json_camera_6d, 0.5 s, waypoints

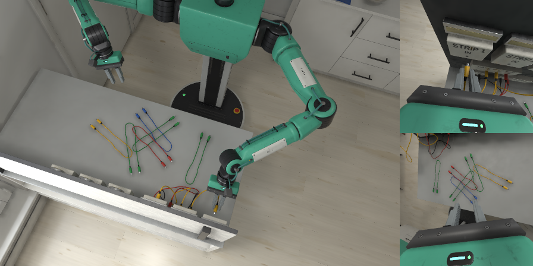R -349 -226 1295, 20 69 69, -98 9 19, 31. L 65 280 1170, -22 86 46, -96 -28 7, 12. Base. Camera 1468, 6 -39 -92
{"right": {"position": [-0.349, -0.226, 1.295], "rotation": [-0.065, 0.714, -0.697, -0.978, 0.092, 0.186], "gripper": 0.031}, "left": {"position": [0.065, 0.280, 1.170], "rotation": [-0.185, 0.422, -0.887, -0.958, -0.281, 0.066], "gripper": 0.012}, "base": [0.000, 0.000, 0.000]}

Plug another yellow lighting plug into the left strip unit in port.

{"right": {"position": [-0.348, -0.226, 1.295], "rotation": [-0.065, 0.714, -0.697, -0.978, 0.092, 0.186], "gripper": 0.031}, "left": {"position": [0.061, 0.299, 1.158], "rotation": [-0.186, 0.422, -0.887, -0.957, -0.281, 0.067], "gripper": 0.000}, "base": [0.000, 0.000, 0.000]}
